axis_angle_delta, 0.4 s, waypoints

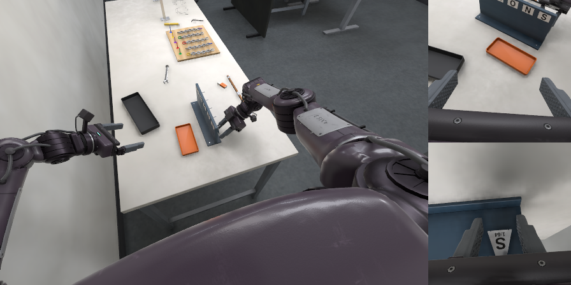R 574 -258 43, 5 71 -70, -100 7 1, 44. L 572 94 218, 35 -71 -61, -90 -43 -2, 110. Camera 121 -29 743, 49 -22 -84, -40 -92 0

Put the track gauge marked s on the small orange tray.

right position: 0.0 0.0 0.0; rotation: -0.77 0.58 0.27 0.2; gripper: 2.6
left position: 0.0 0.0 0.0; rotation: -0.36 -0.92 0.17 0.1
